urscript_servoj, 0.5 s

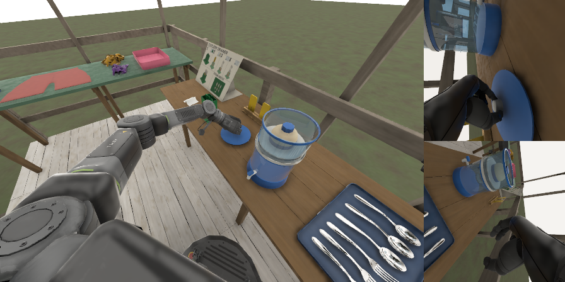R joints 100 91 -82 114 102 -54 -57, 451 -389 272, 53 -21 -82, 37 93 0, 44, tips 15 17 124, 24 76 125, 6 76 125, -10 41 66, -21 39 59. L joints 72 34 -81 58 124 -44 -120, 650 150 32, 62 -18 -77, 27 96 0, 10, tips 15 -29 124, 15 -64 125, 6 -44 70, -10 -40 62, -20 -39 56. Torso joints 267. Base. Head 24 45. Camera 97 32 575, 60 29 -75, 40 -91 -3
servoj([1.7485, 1.5854, -1.4329, 1.9965, 1.7842, -0.9468, -0.9971]) # right
rq_move(139) # right
set_thumb([0.015, 0.017, 0.124]) # right
set_index([0.024, 0.076, 0.125]) # right
set_middle([0.006, 0.076, 0.125]) # right
set_ring([-0.010, 0.041, 0.066]) # right
set_little([-0.021, 0.039, 0.059]) # right
servoj([1.2483, 0.5874, -1.4144, 1.0188, 2.1655, -0.7662, -2.0988]) # left
rq_move(229) # left
set_thumb([0.015, -0.029, 0.124]) # left
set_index([0.015, -0.064, 0.125]) # left
set_middle([0.006, -0.044, 0.070]) # left
set_ring([-0.010, -0.040, 0.062]) # left
set_little([-0.020, -0.039, 0.056]) # left
set_torso([0.267])
set_base([0.000, 0.000, 0.0000])
set_head([0.4174, 0.7857])

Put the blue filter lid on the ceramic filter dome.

set_ring([-0.010, 0.040, 0.066]) # right
servoj([1.4542, 0.7165, -1.4962, 1.3030, 2.0994, -0.7726, -1.8097]) # left
rq_move(255) # left
set_thumb([0.016, -0.046, 0.119]) # left
set_index([0.017, -0.048, 0.120]) # left
set_middle([0.006, -0.044, 0.064]) # left
set_ring([-0.010, -0.040, 0.058]) # left
set_little([-0.021, -0.040, 0.052]) # left
set_base([0.000, 0.000, -0.0003])
